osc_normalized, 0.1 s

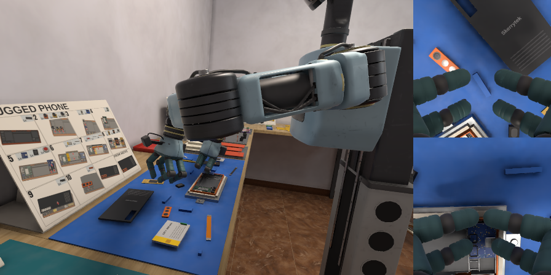R 404 -63 26, 26 -4 -97, -2 -100 4, 3, tips 19 -10 105, 19 9 104, -19 17 108, -19 -17 108. L 476 146 58, 15 21 -97, 81 -59 0, 20, tips 19 18 109, 19 -18 109, -19 -19 109, -19 19 109. Base. Camera 238 708 326, 20 -96 -21, -97 -21 6

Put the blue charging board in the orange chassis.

[0.002, 0.002, -0.009, 0.000, 0.000, 0.000, 0.95, 0.000, 0.000, 0.000, 0.000, 0.000, 0.000, 0.000, 0.000, 0.000, 0.000, 0.000, 0.000, 0.000, 0.000, 0.000, 0.000, 0.000, 0.000, 0.64, 0.000, 0.000, 0.000, 0.000, 0.000, 0.000, 0.000, 0.000, 0.000, 0.000, 0.000, 0.000, 0.000, 0.000, 0.000]
